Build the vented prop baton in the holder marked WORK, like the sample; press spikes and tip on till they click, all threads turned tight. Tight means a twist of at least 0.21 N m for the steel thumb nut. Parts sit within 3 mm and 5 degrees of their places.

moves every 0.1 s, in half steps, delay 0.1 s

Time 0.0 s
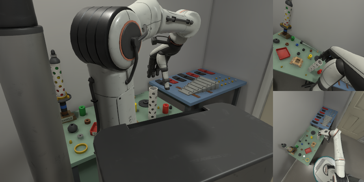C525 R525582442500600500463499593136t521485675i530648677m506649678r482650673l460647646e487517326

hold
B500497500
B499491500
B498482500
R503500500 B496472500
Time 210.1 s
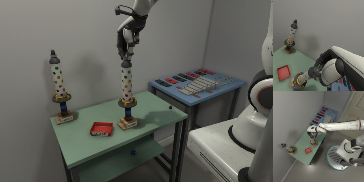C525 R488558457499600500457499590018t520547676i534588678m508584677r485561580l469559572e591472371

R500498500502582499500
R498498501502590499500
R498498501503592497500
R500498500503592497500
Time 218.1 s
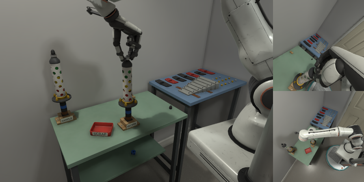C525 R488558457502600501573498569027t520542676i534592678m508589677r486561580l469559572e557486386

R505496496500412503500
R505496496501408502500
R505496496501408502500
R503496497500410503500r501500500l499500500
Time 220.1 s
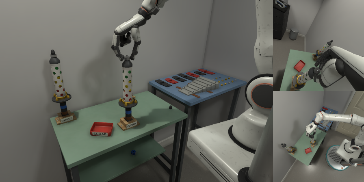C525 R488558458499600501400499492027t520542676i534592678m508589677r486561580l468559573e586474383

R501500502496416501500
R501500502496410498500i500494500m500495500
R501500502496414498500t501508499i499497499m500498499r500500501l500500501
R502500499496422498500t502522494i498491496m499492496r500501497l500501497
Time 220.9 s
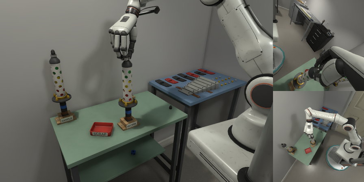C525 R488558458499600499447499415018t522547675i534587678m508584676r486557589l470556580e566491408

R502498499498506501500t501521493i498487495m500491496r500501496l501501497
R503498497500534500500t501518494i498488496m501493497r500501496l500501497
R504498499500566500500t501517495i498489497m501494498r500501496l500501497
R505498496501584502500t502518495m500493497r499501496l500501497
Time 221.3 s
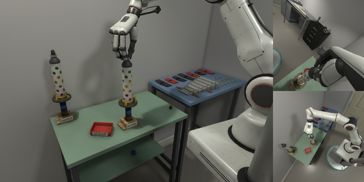C525 R488558458500600499433499425018t521546675i535586677m509584676r486558584l470558576e568489406

R506498498501590502500t502521494i497488496m499491497r499501497l500501497
R506498498503588503500t503524492i497487495m499490496r499501497
R503498497503582503500t504523493r500502498
R503498497504576502500t504522493i497488496m500491496l500501499
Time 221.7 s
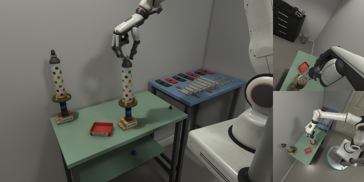C525 R488558458500600498402499481018t520546676i534585678m508584677r486559580l469559573e580478391

R503498497504568502500r500502499
R502498496504560502500
R503498497504556502500
R503498497504550502500
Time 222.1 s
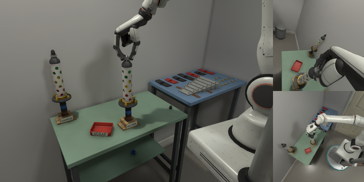C525 R488558458499600499405499530018t520546676i534586678m508584676r486561579l469560572e588473379

R503498497503548500500
R502500499503546500500
R500500497503546500500m500492497
R500500497502546499500
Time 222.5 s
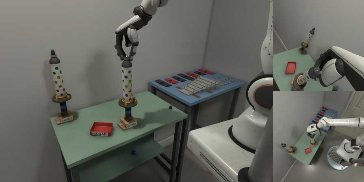C525 R488558458498600500421499562018t520546676i534586678m508584676r486561579l469560572e592472372

R500500497502546499500
R502500499502548499500
R502500499502552499500
R500500500503558497500
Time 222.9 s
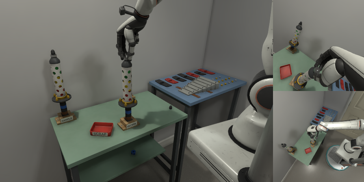C525 R488558457499600500448499585018t520546676i534586678m508584677r486561579l469560572e592472371

R500500500503568497500
R500500500502582499500
R500500500502588499500
R500500500502592499500
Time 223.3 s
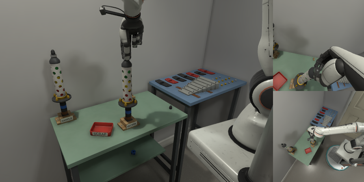C525 R488558457499600501500499600018t520546676i534586678m508584677r486561579l469560572e585473373

R500500500500592497500
R501500502500590497500
R500500500500588497500t503520494i498488496
R501500502499584498500t502510497i499494498m500496498
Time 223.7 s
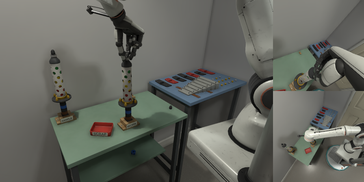C525 R488558457500600502562499578018t520546676i534586678m508584677r486561579l469560572e566480381

R501500502499576498500t500499500i499500500m500499500
R503500500499568498500i500501500m500501500
R502500499499524498500t500499500i500502500m500502500
R502500499499468498500t501499500i500502500m500503500
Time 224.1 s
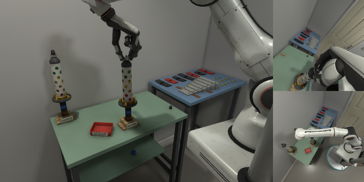C525 R487558458501600502593499537022t520543676i534588678m508586677r486561579l469560572e551491390

R505496496497436500500t500497500i500503500m500503500
R505496496498424501500m500503500
R503496497500416500500t500499500
R505496496500414500500
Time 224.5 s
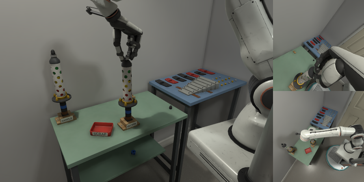C525 R488559457501600500566499575028t520541676i534591678m508589677r486561579l469560572e559484385

R505496496501410502500
R506496498501408502500m500499500
R506496498500410503500
R504498499500408503500
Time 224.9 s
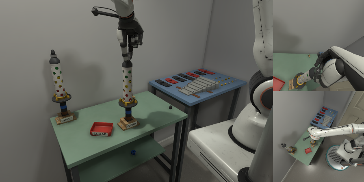C525 R488558457502600501504499600028t520541676i534591678m508590677r486561579l469560572e578475376

R504496499501420504500r501500500l499500500
R504496499501432504500
R506496500500442503500
R504496502500448503500r499500500l501500500
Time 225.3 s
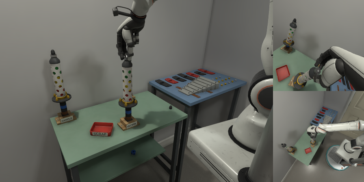C525 R488558457501600501450500587028t520541676i534591678m508589677r487561579l468560572e590472371

R504496502500452503500l501500500
R506498500500454503500i500501500m500501500r499499501l501499501
R504498502500454503500m500502500r500500504l500499502
R503498503500454503500r500500504
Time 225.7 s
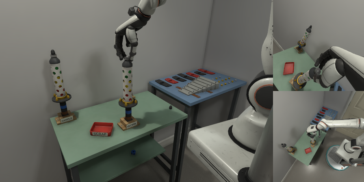C525 R488558457500600501423499563028t520541676i534591678m508590677r486560580l468559572e592472371

R503498503498454501500r500499503l501500502
R504498502498452501500r500499502l501500502
R504498502498448501500r500499501
R503498500498444501500l501499501
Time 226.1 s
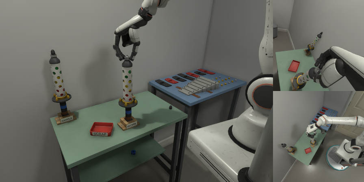C525 R488558457499600501405499532029t520541676i534592678m508591677r486559584l469559575e590472375

R503498500497438500500l501499501
R503498503497430500500
R503498503497422500500t501499501i499495500m501497501r500498510l501497509
R501500502497416500500
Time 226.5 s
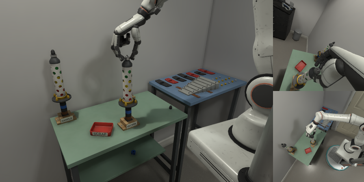C525 R488558458499600501401499484029t520541676i534592678m508591677r486559585l469558576e584475385

R501500502497412500500i500494500m500496501
R501500502496414498500t501502500i500499500m500499500
R503498500496416498500t501513497i499495498m499495498r500500498l500501499
R503500500496460498500t502527492i498489496m499489495r500500496l501501496
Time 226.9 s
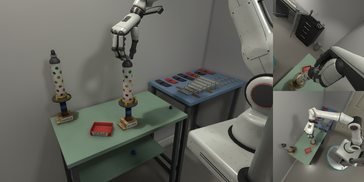C525 R488558458498600501431499428025t521541677i534587678m509588678r486557594l470555585e573484401

R502500499496526498500t503536487i497482494m499485493r500500496
R506498498499570498500t503531489r500500496l501501496
R506498498500588500500t504528490m500489495r500500496l501501496
R505498496501590502500r500500496
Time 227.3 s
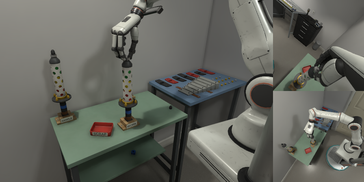C525 R488558458500600499417499444017t519547675i534587678m508582676r486557589l470556580e573484401

R505498496503586503500t505525492m500492497r500501496l500501497
R505498496504580502500t505523492i497484494m500493497r499501496l500500497
R503498497504570502500t505521493i497485495m500494497r499501496l500501497
R502498496504562502500t505519494i498487496m500495498r499501496l500501497
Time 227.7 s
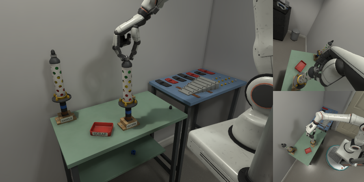C525 R488558458499600499400500503017t519547676i534587678m508582676r486558584l470557576e584475385

R503498497504558502500t505518494i497486495l500501497
R502498496503552500500r500502498l500501498
R500498497503548500500t505517495m500495498r500502498
R502498499503546500500t505518495l500501499
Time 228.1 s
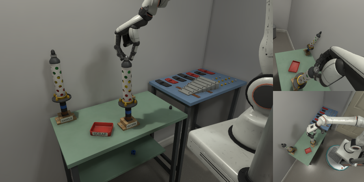C525 R488558458499600499410499544017t520546676i534587678m508583676r486559581l469559573e590472375

R503500497503546500500t505520494i497485495m500495498r499502499
R503500497503546500500
R500500497502546499500
R500500497502546499500
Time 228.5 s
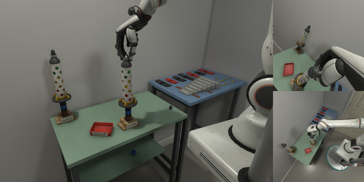C525 R488558457498600500431499572017t521546676i534587678m508582676r485561580l469560572e593472371

R502500499503550497500
R502500499502554499500
R500500500502564499500
R500498500502578499500
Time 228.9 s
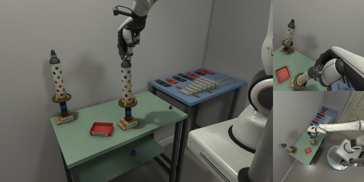C525 R488558457498600500463499593017t521546676i534587678m508582676r485561580l469560572e591472371

R498498501503586497500
R498498501502592496500
R498498501500592497500
R500498500500592497500
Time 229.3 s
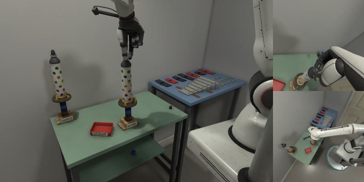C525 R488558457499600501527499596017t521546676i534587678m508582676r485561580l469560572e578475376

R500498500500588497500
R501498502499586498500t503513497i498490497m500497499
R501498502499580498500t501503499i500498499m500499499
R503498500499574498500t500499500i500501500m500501500
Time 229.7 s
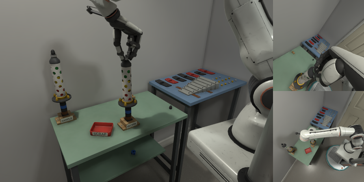C525 R488558457500600501580499560018t521546676i534588678m508582676r485561580l469560572e559484385

R502500499499558498500t500499500i500501500m500501500
R502500499499530498500t500498500i500502500m500502500
Rt501498500i500502500m500503500
Rt501497500i499503500m500504500
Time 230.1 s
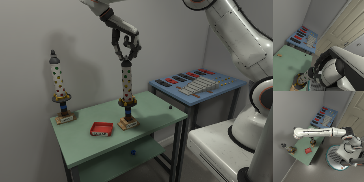C525 R488558457502600501595498531023t520543676i534590678m508584676r485561580l469560572e548494392

Rt501498500
Rt500500499m500502500r501500500l499500500
Rt500501500
R504498499500486500500
R504498499500460500500
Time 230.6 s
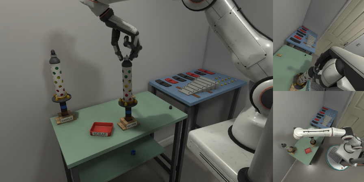C525 R488558457502600501595498531027t521542676i533593678m508588676r486561580l468560572e548495393

R503496497498440501500r499500500l501500500
R503496497500428503500m500499500
R503496497501420502500
R505496496501416502500
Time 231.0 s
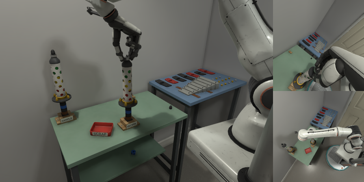C525 R488559458502600500575499566027t521542676i533593678m508588676r486561580l468560572e558485386

R505496496501412502500m500499500
R505496496501410502500
R505496496500408503500
R504496499500410503500
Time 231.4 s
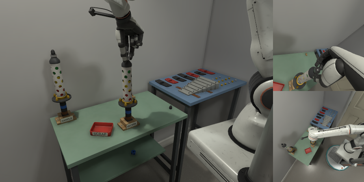C525 R488559457502600501520499598027t521542676i533593678m508588677r485561580l468560572e576475377

R506496500500414503500
R504496499501426504500
R504496499501438504500
R504496502500446503500
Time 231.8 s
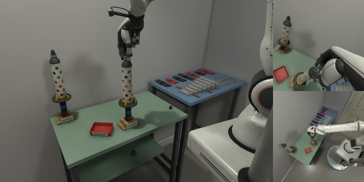C525 R488559457501600501459500591027t521542676i533593678m508587677r485561580l468560572e589472372

R504496502500452503500m500500499
R504496502500454503500
R504496502500454503500
R504496502498454501500
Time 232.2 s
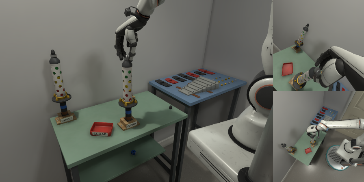C525 R488558457500600501428499569027t521542676i533593678m508588676r485561580l468560572e592472371

R504498502497454503500
R503498500497454503500
R501498502498450501500m500499501
R501498502498444501500
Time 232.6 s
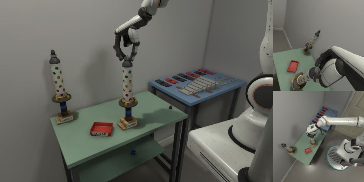C525 R488558457499600501409499540027t521542676i533593678m508588676r485561580l468560572e591472375

R503498503498440501500t499500499
R504498502498434501500
R503498500496428501500t500499500i500497499m501500501r501496514l502496513
R501498502496420498500t500498501i500494500m501498501r500496514
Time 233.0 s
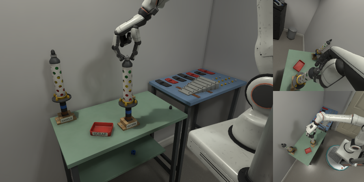C525 R488558458499600502400499496027t521541676i533593678m508587677r485561580l468560572e585475384

R501500502496412498500t501497501
R501500502496410498500i500496500
R503500500496414498500t501509499i500497499m500497499l501500500
R502498499496438498500t502524494i499490497m499491496r500501497l501500496
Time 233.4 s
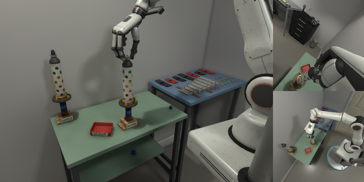C525 R488558458498600501422499437026t521539677i533588678m509585678r486557593l469556585e574483400

R502498499496500498500t503536488i498484494m499485493r500500496
R504498499497558497500t503533488i497482493m499485493r500500496
R507498496499584498500t503530489i496481493r500500496l501501496
R505498496501590502500t504528490i496483494m499486494r500501496
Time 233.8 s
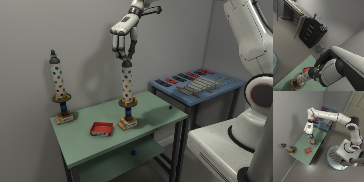C525 R488558458499600499426499433017t521546676i534586678m509582676r486557590l470556581e572485403

R503498497503590503500t503527491i497484495m499488495r500501496l501501497
R505498496503584503500t503525492i498485495r500501496l500501497
R505498496503576503500t503523492m500490496r500501496l500501497
R503498497504568502500t503521493i497487495m500491496r500501496l500501497
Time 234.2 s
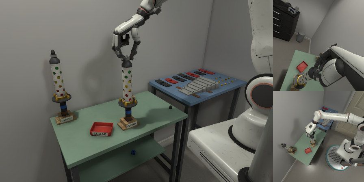C525 R488558458499600499400499491017t521545676i534586678m508582676r486558585l470557577e583476386

R502498496503560500500t503520494i497488496m501492497r500501496l500501497
R502498496503554500500t503519495
R503498497503550500500r499502498l500501498
R502498496503548500500t503518495
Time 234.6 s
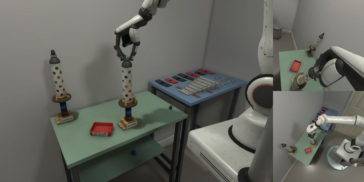C525 R488558458499600500407499536018t521545676i534586678m509582677r486559581l469559573e590473376

R500498497503546500500i498489497m499493497r499502499
R500498497501548502500t503517495
R502498499500546500500t502516495
R502498499502546499500m500494497
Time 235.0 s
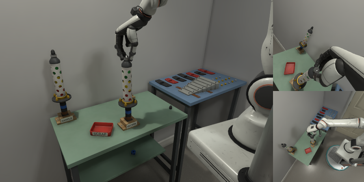C525 R488558457499600500425499566018t521545676i534586678m508582677r485560580l469559572e592472371

R500500497502550499500t503515496
R500498497502554499500t503516496
R500498500502558499500
R500498500502572499500
